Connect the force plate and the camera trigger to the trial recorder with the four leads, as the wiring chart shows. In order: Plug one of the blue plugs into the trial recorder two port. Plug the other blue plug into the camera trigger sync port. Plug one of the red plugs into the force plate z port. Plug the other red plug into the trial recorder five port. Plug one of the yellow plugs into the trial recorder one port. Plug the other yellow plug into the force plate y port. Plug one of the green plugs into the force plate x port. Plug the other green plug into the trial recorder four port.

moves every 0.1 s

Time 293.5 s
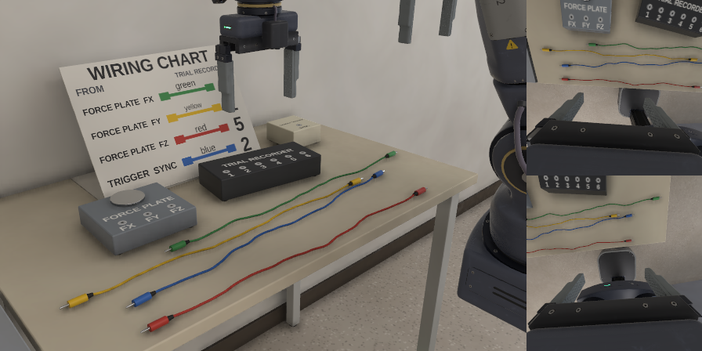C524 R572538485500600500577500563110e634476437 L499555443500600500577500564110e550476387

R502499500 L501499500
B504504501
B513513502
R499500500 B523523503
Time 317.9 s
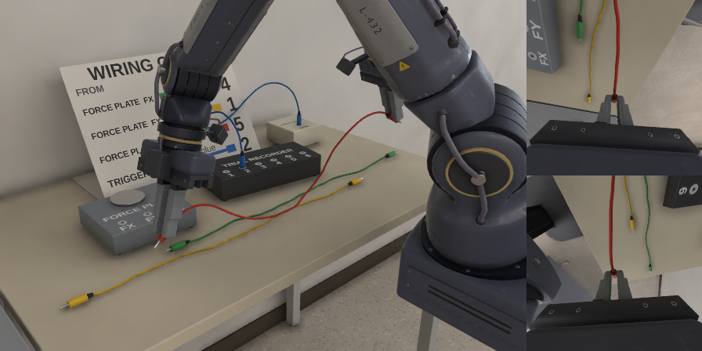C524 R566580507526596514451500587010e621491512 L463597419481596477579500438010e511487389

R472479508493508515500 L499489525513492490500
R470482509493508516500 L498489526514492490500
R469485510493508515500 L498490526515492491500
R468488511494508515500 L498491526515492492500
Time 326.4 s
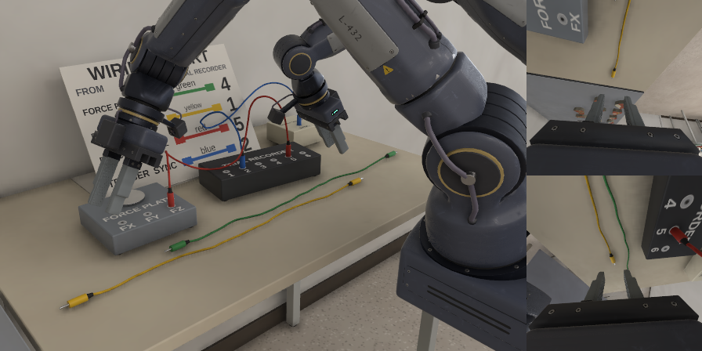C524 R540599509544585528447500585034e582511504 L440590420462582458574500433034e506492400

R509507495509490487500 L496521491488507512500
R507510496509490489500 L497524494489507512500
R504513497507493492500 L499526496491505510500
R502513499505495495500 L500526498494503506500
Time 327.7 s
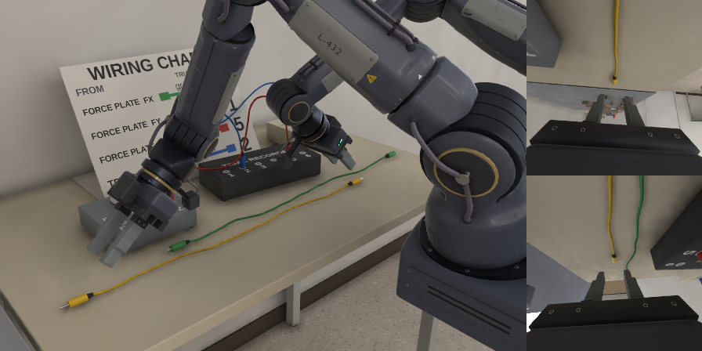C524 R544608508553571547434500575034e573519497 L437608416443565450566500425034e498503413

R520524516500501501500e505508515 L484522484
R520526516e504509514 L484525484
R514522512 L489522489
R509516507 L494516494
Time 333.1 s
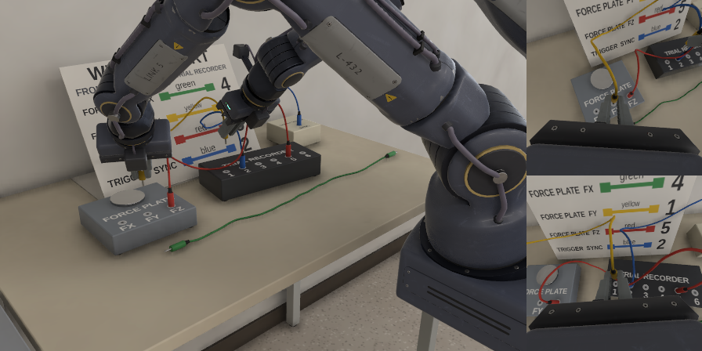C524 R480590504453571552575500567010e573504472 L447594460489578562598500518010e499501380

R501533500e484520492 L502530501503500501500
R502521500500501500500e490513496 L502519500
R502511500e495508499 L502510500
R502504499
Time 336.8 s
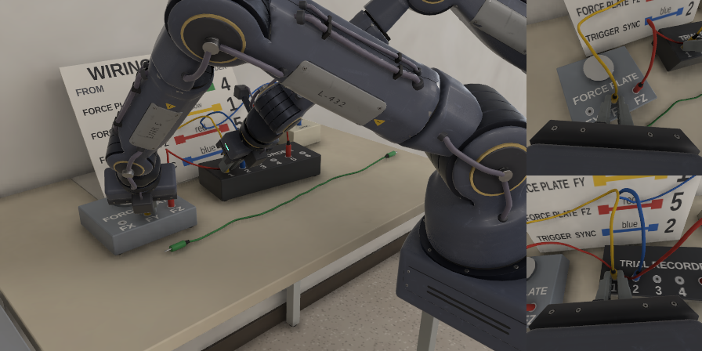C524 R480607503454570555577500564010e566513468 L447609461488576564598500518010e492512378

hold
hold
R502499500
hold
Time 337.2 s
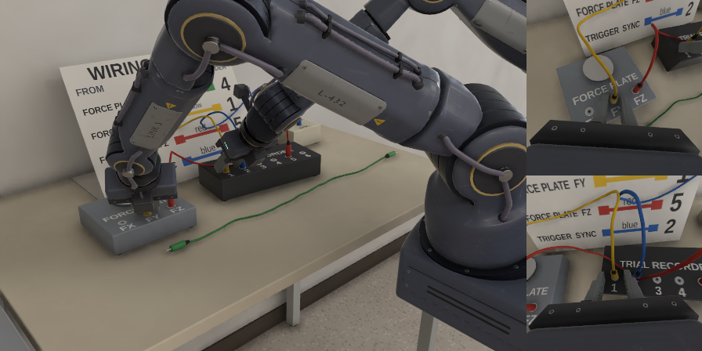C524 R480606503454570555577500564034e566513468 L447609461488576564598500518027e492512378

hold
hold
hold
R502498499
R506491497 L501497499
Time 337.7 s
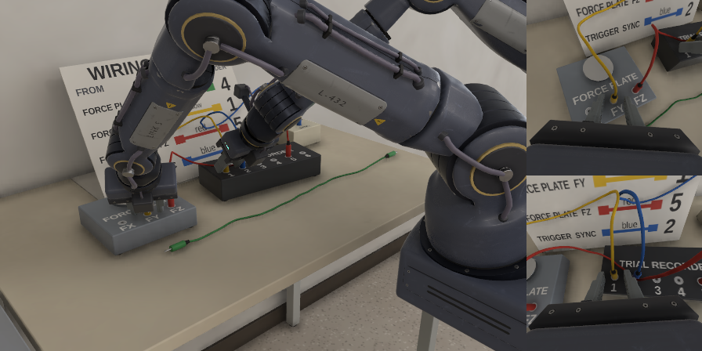C524 R481606503454570555577500564034e566513468 L447609461488576564598500518034e492512378

R512482493500499501500 L501494498500501500500
R519472490499496500500 L502490496500503500500
R525466489498493498500 L503487495500506501500
R527466490495489495500 L504488495500509501500
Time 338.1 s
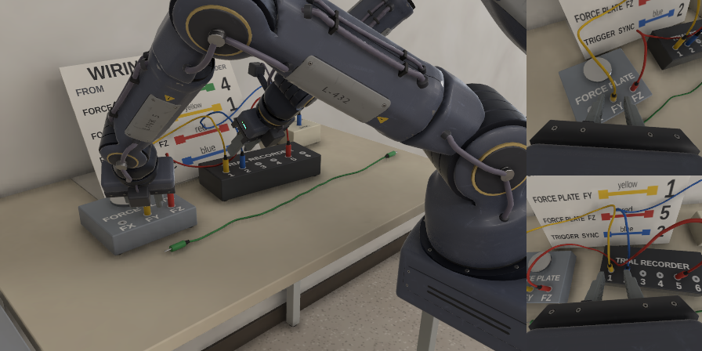C524 R489594499451572549571500570034e574501467 L448605459492576564599500512034e493510376

R527471493493487492500 L505490495500510500500
R527475497492487490500 L506492496500511500500
R527479498492487489500 L507492497499511500500
R528480501491486488500 L507494496495511500500
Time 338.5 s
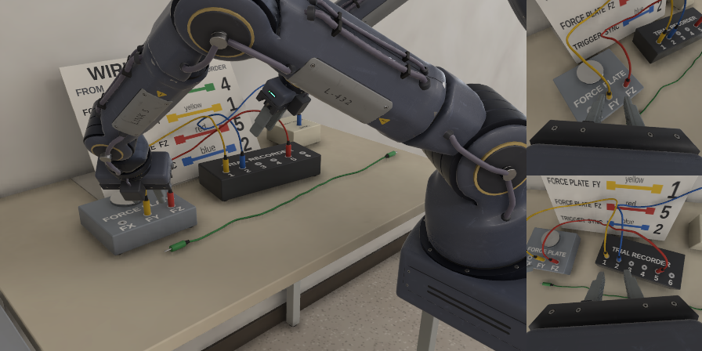C524 R500583497455584531556499583034e589490483 L450602457502577564600500496034e493510375

R529483504492487488500 L508495496492510500500
R530486507493487488500 L509495497489510501500
R531489508493487487500 L509496496486511502500
R531490510494487487500 L509496496485511503500
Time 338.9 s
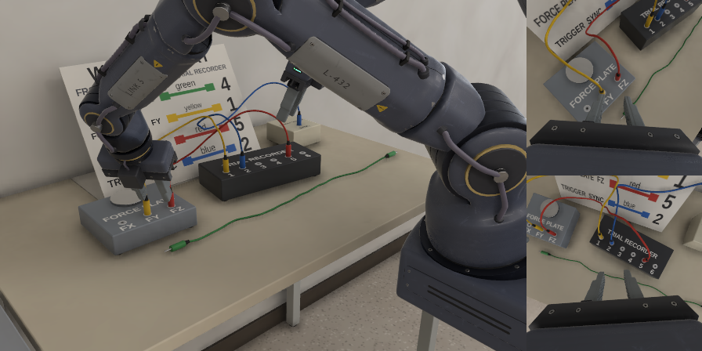C524 R512578500467593515539500592034e601489498 L453600456510587548598500480034e495506382

R531492511494487487500 L509496496485510504500
R531493512495487486500 L509496496485510505500
R531494514496487486500e510508518 L510497496485510505500
R531496515497487486500 L510497496485511505500
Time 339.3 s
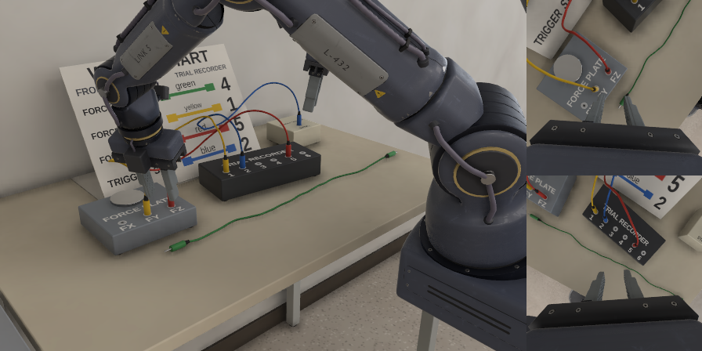C524 R525575506484599504521500598034e608490506 L457599454509596526594500465034e497501390

R532497516497487486500 L510497497485511506500
R531497515498487486500 L509497497485511507500
R530497516499487486500 L510497497486510507500
R530498516500487486500 L510497498486510507500
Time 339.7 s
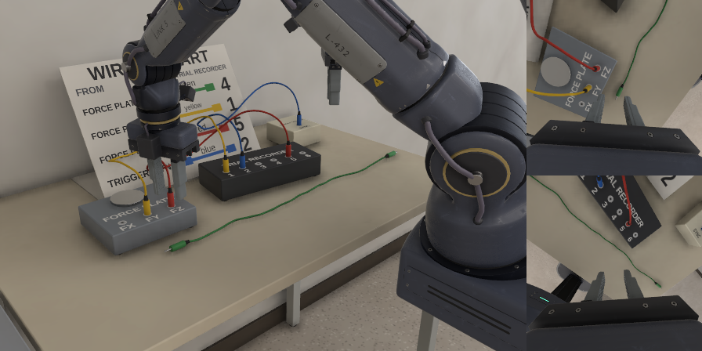C524 R538574513504600500501500600034e611492509 L460598453502600504587500451034e501497398

R530499517500488486500 L510498498486511508500
R530500518501488485500 L510498499487511509500
R529501518502488486500 L510498499488510509500
R528502519503487486500 L510498499488510510500e506497516
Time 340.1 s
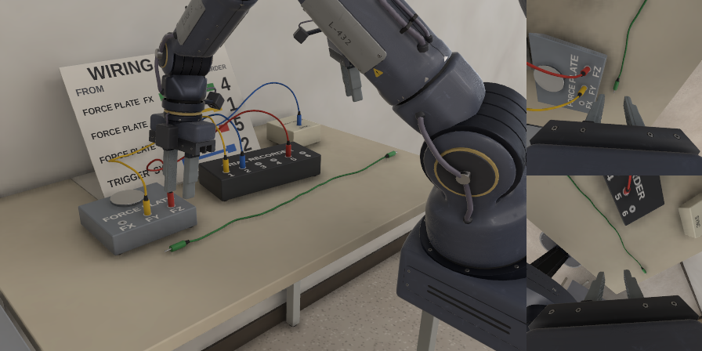C524 R550574521524597504483500598034e610494511 L464598452488598486578501438034e505494406

R527503520503487486500 L510499499488510510500
R527504521504487486500 L510500500488511511500
R526506521505488487500 L509500501489511511500
R524508521505487487500 L510500501489510511500
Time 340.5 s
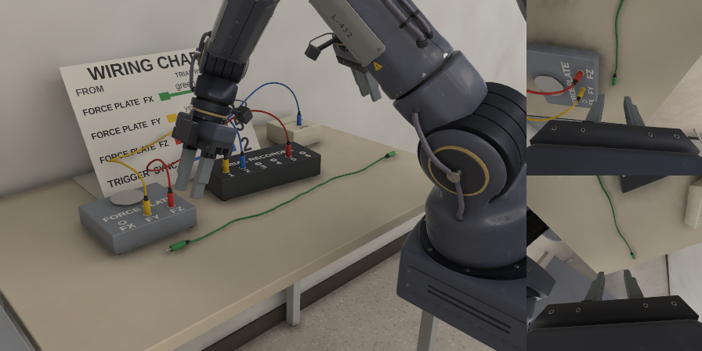C524 R561577530541590516464500593034e609495512 L468598453469591473567501426034e508493413

R522510522506487487500e495508505 L509501500489510512500
R519514523506487488500 L509502501490511512500
R517517522507487488500 L508503501491510512500
R514520520508487488500 L507505501491509513500
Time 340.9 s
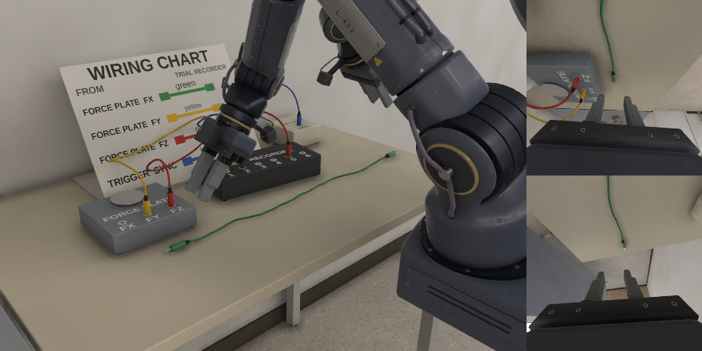C524 R569583539552578533446500584034e607498513 L471599453449579467555500417034e512493422

R511525520509488488500 L505507501491508514500
R508533519508490490500 L504509502492505513500
R507540517507492491500 L503511502494503512500
R505538513505495494500 L502510501496501507500
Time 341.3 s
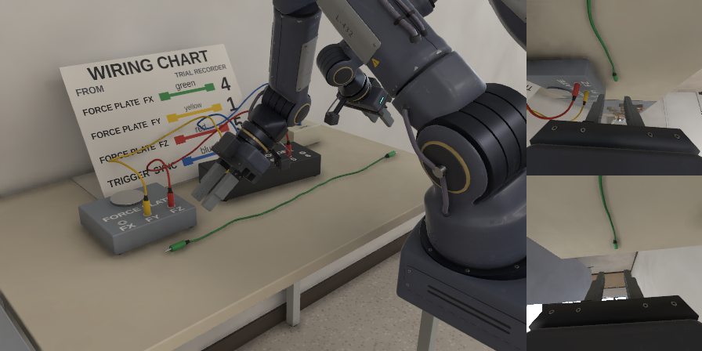C524 R572598548558566548436500576034e598506515 L472604454434565463549500413034e515497434

R503531508 L501508499498500503500
R502519503501500500500 L501505499
R501511501 L502503500
R500504500
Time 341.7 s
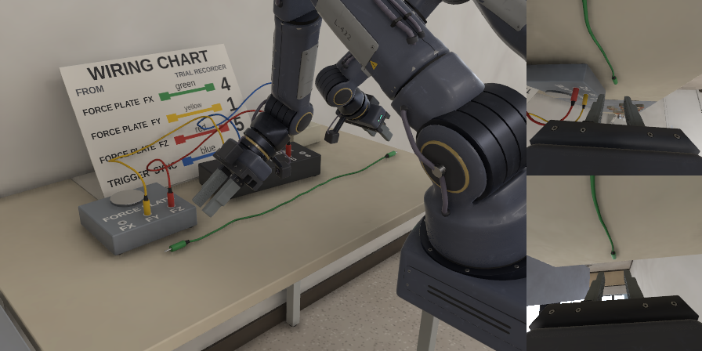C524 R572606549558565550435500576034e594513517 L472606454433564462549500413034e515500438

hold
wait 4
L500500499
hold
hold
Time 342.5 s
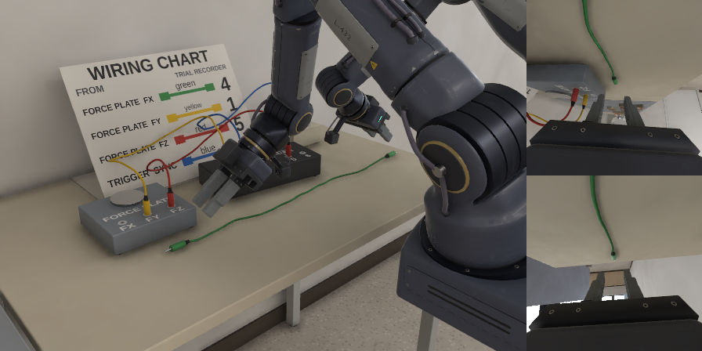C524 R572606549558565550435500576034e594513517 L472606454433564462549500413034e515500438

hold
R508508506500499500488 L491507494500499500492
R516517512e505510511 L482517488
R520524515500499499500e505514513 L477524485500499500500
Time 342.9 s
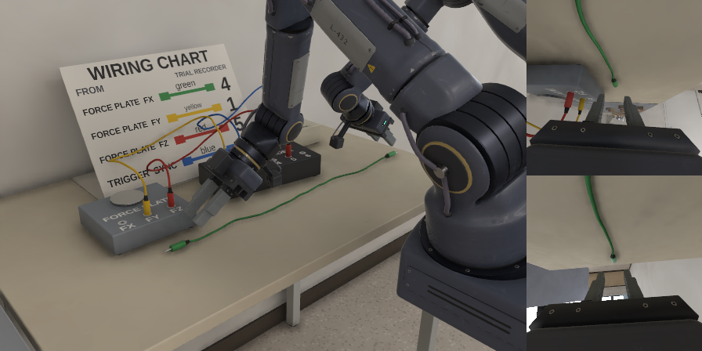C524 R576611553558565550435500576034e595515519 L467611451434564461550500413032e512503438

R519525515e503516512 L478526486501499500500
R514522511501499500500 L484522490501499500500
R509517506 L492517494
R504510502500499500500 L497509497500500500500
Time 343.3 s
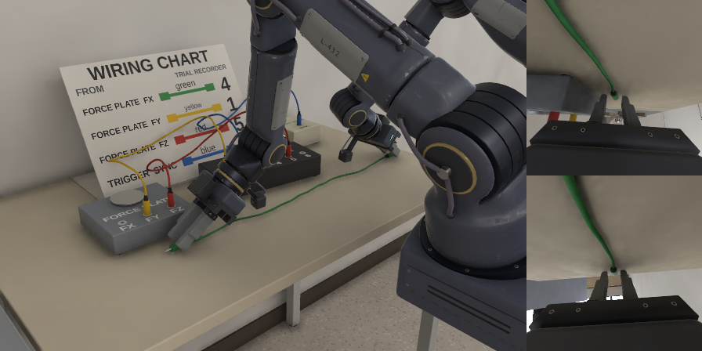C524 R581620557558564551434500575022e595520522 L461620448434564461551500414026e507510440

R501505500 L500505498
hold
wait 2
R501500499500500500478 L501500500500500500474
hold
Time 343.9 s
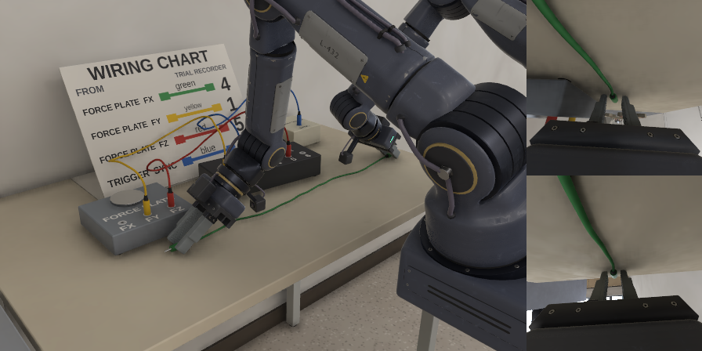C524 R581621557558564551433500575022e595521523 L461621447434564461551500414026e507511440

hold
hold
hold
hold
R500495499 L500497500
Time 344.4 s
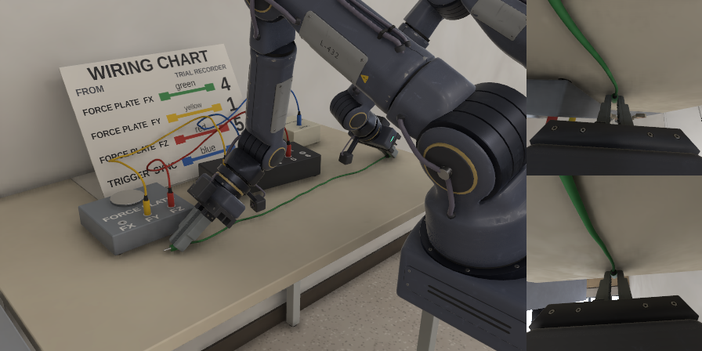C524 R581621557558564551433500575010e595521523 L461621448434564461551500414010e507511440

R499485498 L501492500
R497473496498503502500 L501484501502498498500
R496463493496507505500 L501478501504496494500
R494461492495511507500 L501477500506493491500
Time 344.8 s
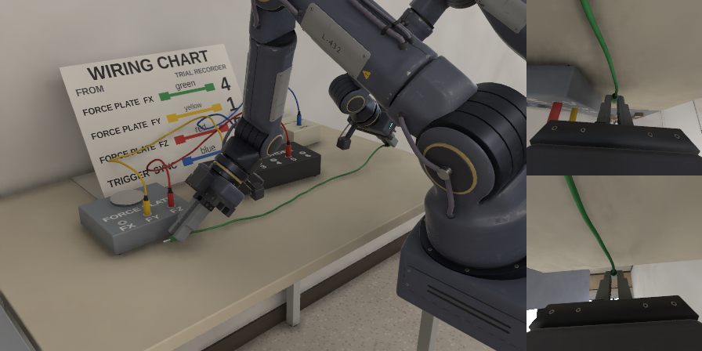C524 R580611555558567547437500578010e599513521 L461615448438568461554500416010e508506436

R493466491494513509500 L501480499507490490500
R491471490493514510500e519486501 L500482498508488489500
R489474487493514511500e517489502 L500482497509487489500
R486477485494514511500 L500482497509487490500
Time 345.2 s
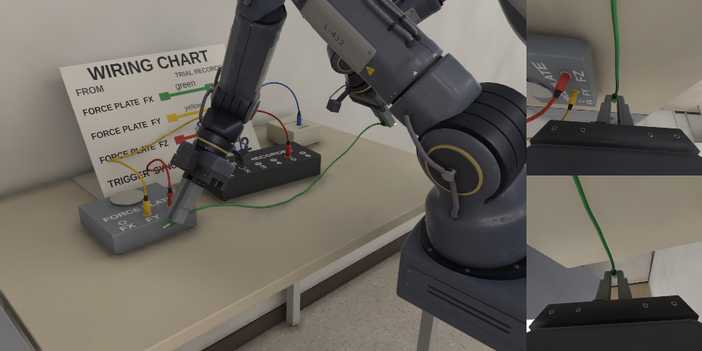C524 R576598551554579529453500588010e607506521 L461607448456581461567500426010e506499424

R483480484495514512500 L499483497510488490500
R481483483496514512500 L499484496510488491500
R481485482496514512500 L498483495510487492500
R480485484496514512500 L497483496511487492500
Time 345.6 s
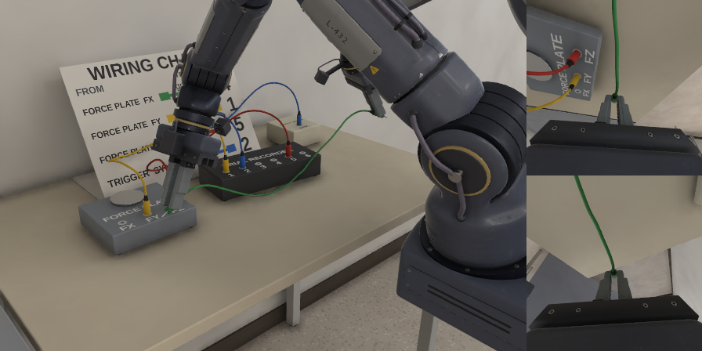C524 R567590544544589513473500596010e610502520 L460600446475591467580500440010e505496414

R480484484497514512500 L496484496512488492500
R480483485498514513500 L495485495512488493500
R479482485498514513500 L494485495512488493500
R480482487499514513500 L492486496512488494500
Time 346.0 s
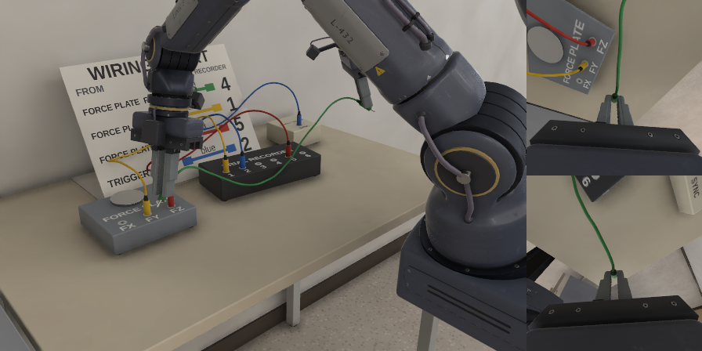C524 R558583537528596502494500600010e613499518 L458594444490598481589500455010e505493404

R479483487500514513500 L491487497512487495500
R478483488501513513500 L490487497513487495500
R477484488501513512500 L489488497513488496500
R476485488501514512500 L487489497513488496500
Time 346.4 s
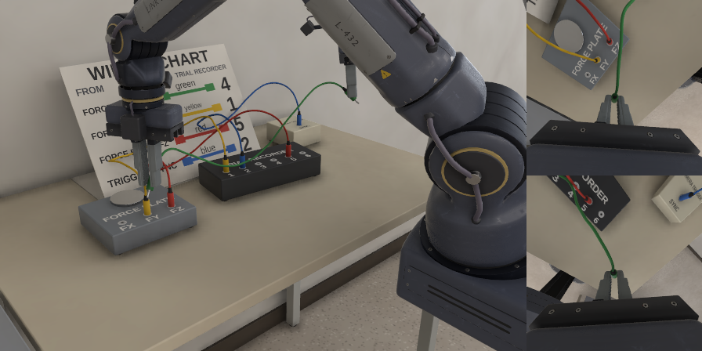C524 R548576532509600499514500599010e616495515 L453589443500600498596500473010e504493397

R476487488502514513500 L486490498514487497500
R475488489503514513500 L486491499514487498500
R474490489504514513500e500495494 L487492500514487499500
R472492489505514512500 L485493502514488499500
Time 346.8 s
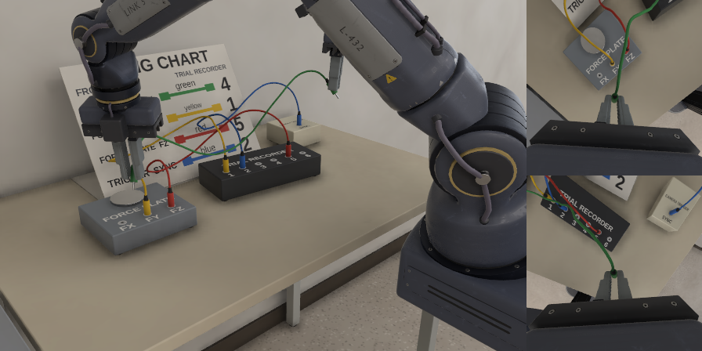C524 R537571527491600503535500594010e617492512 L447585443502598519600500492010e504494390

R473495490505514512500 L485495503514488500500
R472496490506514512500 L486497506514487500500
R472499491507514512500 L487500508514487501500
R472502491507513511500 L489503510514488502500
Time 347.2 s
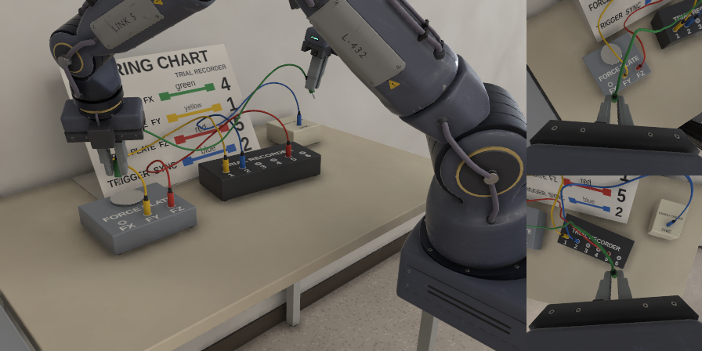C524 R524570523476596515553500585010e613489507 L440584445496592538599500510011e502496385

R473506492507513511500 L492507512514487503500
R475510492508514511500 L496510512514487503500
R477515493509514510500 L499512510513489503500
R480521495510512510500 L499513507511491504500
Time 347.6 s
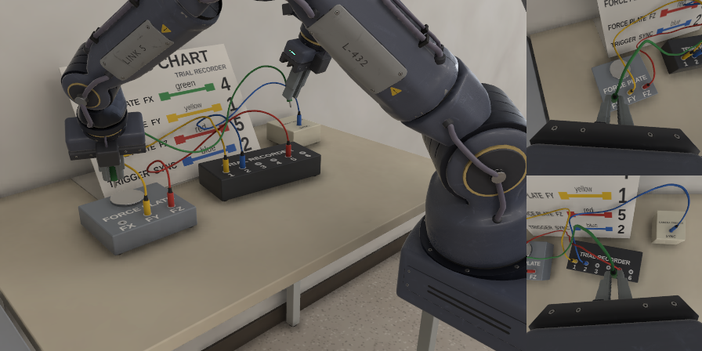C524 R513574520467589532569500572010e603488499 L437588450485583554596499528011e501498381

R484527497510510510500 L500516505509492503500
R490532498510506509500e471508476 L502518504506495502500
R493538498509503508500 L503521503503498501500
R496540499506501506500 L502521502
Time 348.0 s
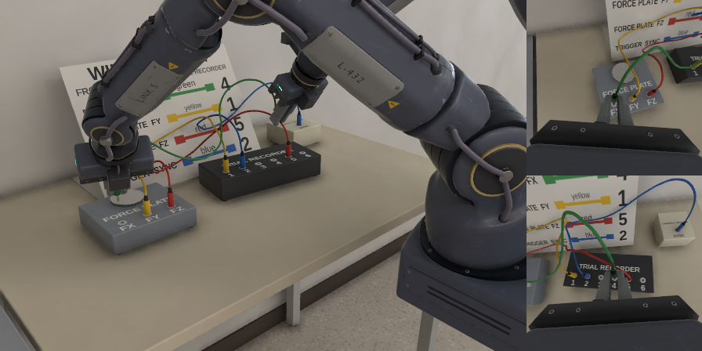C524 R507589519460578547576500565010e590492488 L437597452478577560594499535011e498503377

R499534500 L502518500
R501527500501500501500 L503514500
R501516500 L502508500
R501507499
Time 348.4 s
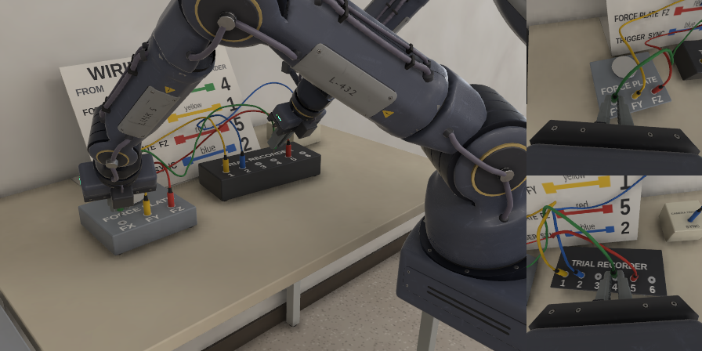C524 R506600519458576549576500565010e583497483 L437603452478576561594499535011e495508376

L501500500
hold
hold
hold
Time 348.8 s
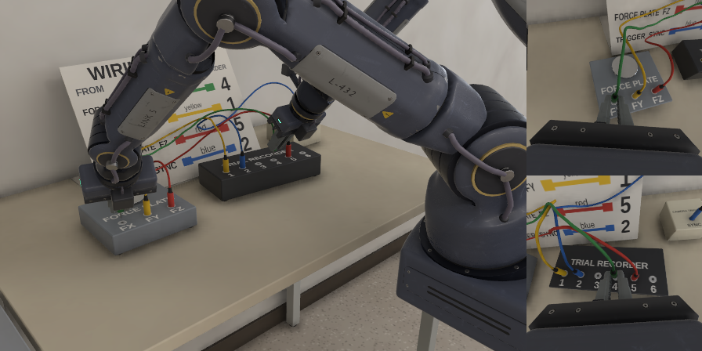C524 R506601519458576549576500565010e582497483 L437604452478576560594499535011e495508376

hold
hold
L502498500
hold
hold
